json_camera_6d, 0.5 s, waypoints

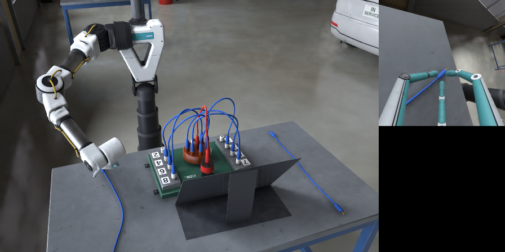R -389 181 1364, -39 32 87, 48 -73 48, 24, tips 0 -18 199, 15 9 199, -16 9 199. Base. Camera 935, -1 -84 -54
{"arm": {"position": [-0.389, 0.181, 1.364], "rotation": [-0.786, -0.604, -0.131, 0.481, -0.731, 0.484], "gripper": 0.024, "thumb": [0.000, -0.018, 0.199], "index": [0.015, 0.009, 0.199], "middle": [-0.016, 0.009, 0.199]}, "base": [0.000, 0.000, 0.000]}

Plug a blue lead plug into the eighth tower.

{"arm": {"position": [-0.391, 0.190, 1.391], "rotation": [-0.777, -0.614, -0.137, 0.490, -0.727, 0.481], "gripper": 0.024, "thumb": [0.000, -0.018, 0.199], "index": [0.015, 0.009, 0.199], "middle": [-0.015, 0.009, 0.200]}, "base": [0.000, 0.000, 0.000]}
